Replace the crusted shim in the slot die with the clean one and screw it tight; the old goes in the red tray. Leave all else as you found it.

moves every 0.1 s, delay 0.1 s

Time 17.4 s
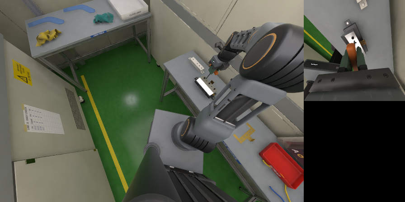C569 R592631352500600500599500514015e561538286

R501502500500540499500
R500503500500529500500
R500504500500516500500
R500504499
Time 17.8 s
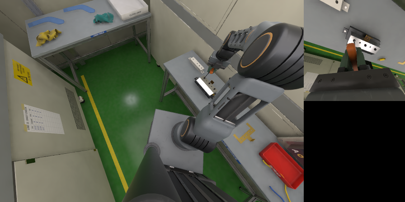C569 R592632354500600500589500455015e561539287

hold
R500501500500500500500
hold
hold
R500501500500475500500
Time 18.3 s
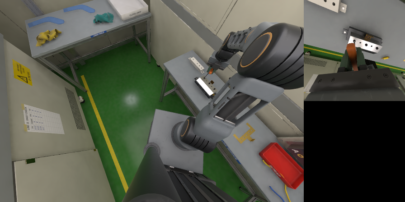C569 R592632353500600500587500451015e562539287

R500501500500451501500
R500501500500442501500
R500501500500441500500
R500501500500441500500
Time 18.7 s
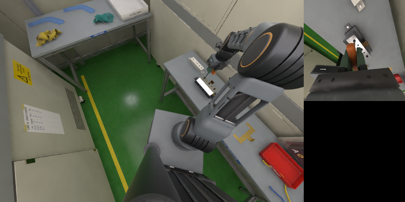C569 R592632353500600500598500518015e562539287

R501501500500441500500
R501501500500442500500
R501501500500445500500
R501500500500468499500
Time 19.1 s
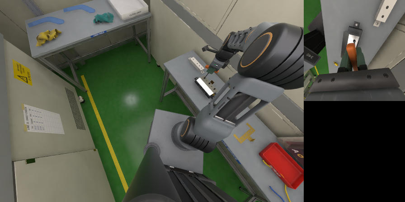C569 R592632353499600500549501587015e562539287

R501500500500493499500
hold
R501500500500501499500
hold
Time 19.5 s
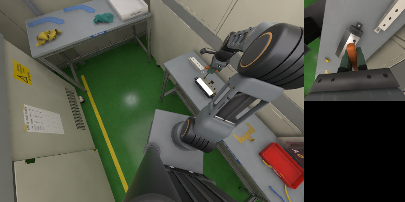C569 R591632353499600500535501594015e562539287

hold
R501492500
R500486501500502499500
R493487507500513499500
R485493515500526499500
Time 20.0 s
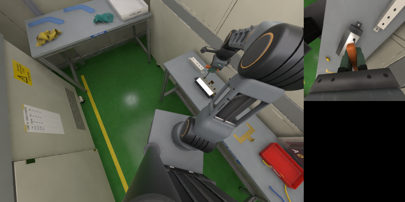C569 R591629353500600500536500593015e561538286

R481500523500538498500
R480504528500545498500
R483506533501548498500
R488506537501550498500
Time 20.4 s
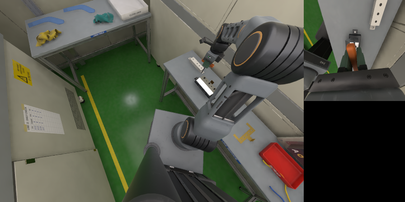C569 R584628363502600499579499562015e559540291

R492506539502550498500
R495506539502549498500
R497506540502548498500
R500506542502548497500
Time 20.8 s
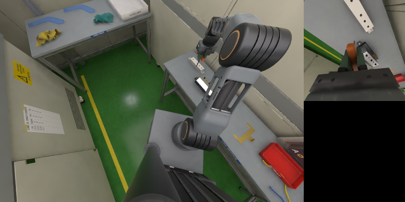C569 R579631379504600498600496491015e559548304

R505506544503547497500
R510506543503543498500
R511509536502535498500
R509512526502525498500
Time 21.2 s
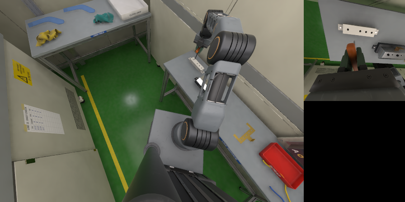C569 R581634398506600498570494429015e561564319

R505514514502514499500
R502514505
R501509501500501500500
hold
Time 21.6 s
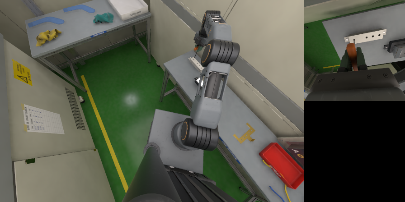C569 R583640406507600498551495414015e562574325

hold
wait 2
R500501500
R499503499
R498505499
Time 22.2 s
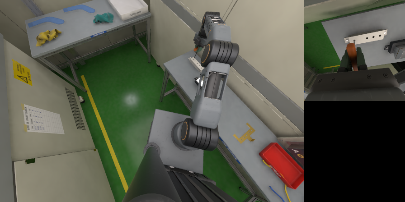C569 R583640406507600498550495414015e563575326

R498505499
R498505499
R499505499
R500505499
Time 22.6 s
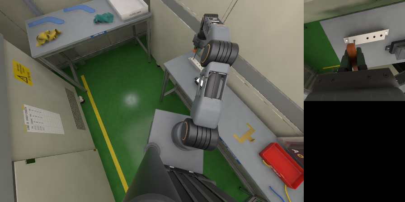C569 R583643405507600498550495414015e562575325

R500505500500500499500
R499505500500500498500
R499505500500500498500
R499504501499500498500
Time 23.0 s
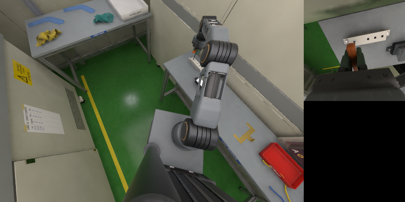C569 R582645405508600498550494414015e562575326

R499505501499500497500
R499504501
R499502500500500499500
hold
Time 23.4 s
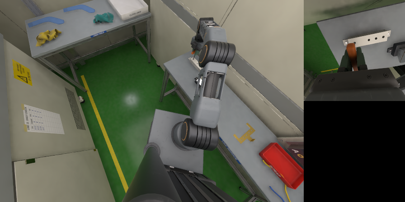C569 R582647405512599497550491414015e561576327

hold
R500499500500500500515
hold
hold
hold
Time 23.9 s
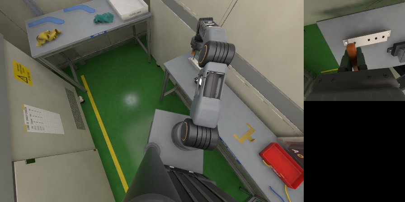C569 R582647405512599497550491414015e561576327

hold
hold
hold
hold
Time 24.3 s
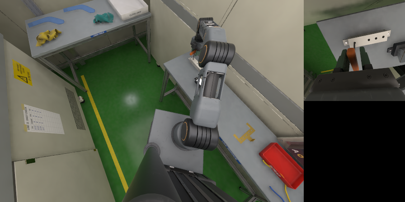C569 R582647405512599497550491414030e561576327

R498488500
R497475500
R498468496500496501500
R501470488499489501500
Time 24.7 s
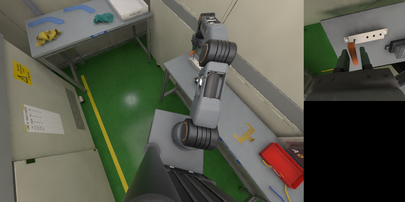C569 R581640405512599497551491414030e560574326

R504476474497476503500
R506484461496464504500
R509493454497458505500
R509500452497456505500
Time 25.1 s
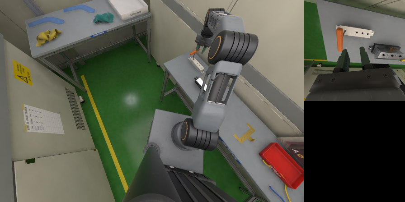C569 R583631392509600498582491443030e561560316

R508504452498455505500
R508507453498456504500
R508512455499458504500
R507518458499461504500
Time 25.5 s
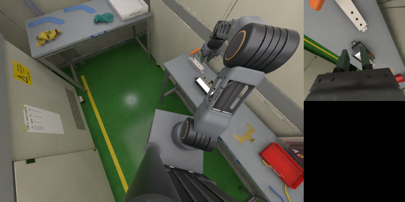C569 R587633371504600499600496507030e562547301

R506521466499468503500
R504521475500476502500
R502519487500486501500
R501516495
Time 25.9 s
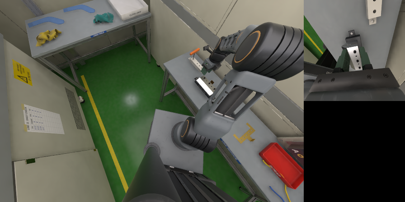C569 R589642358500600500587500549030e563543294

R500510499
R500503500500500500500
hold
hold
hold
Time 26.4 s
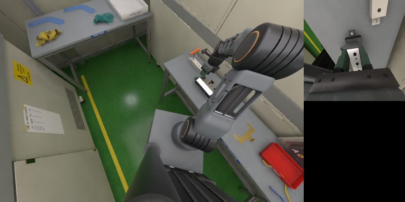C569 R590646357500600500586500550030e564544296

R499505500500500500484
R499509499
R500511499
R500509500
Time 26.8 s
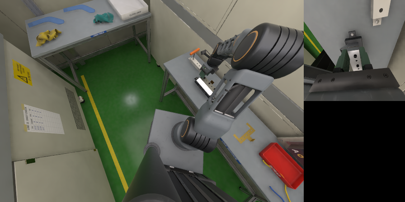C569 R589648357500600500586500550030e564544297

R500507500
R500505501
R503502502
R506500501
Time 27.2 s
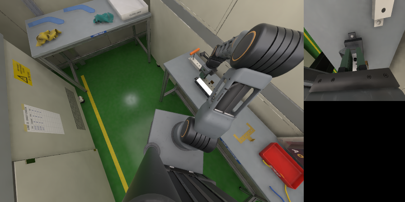C569 R589651357500600500586500550014e565545298

R509500494
R513500486
R515500481
R514500482
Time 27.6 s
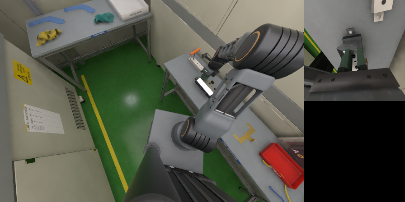C569 R593651354499600500587501550016e566545297

R506500486
R496500492
R490500503
R487500514
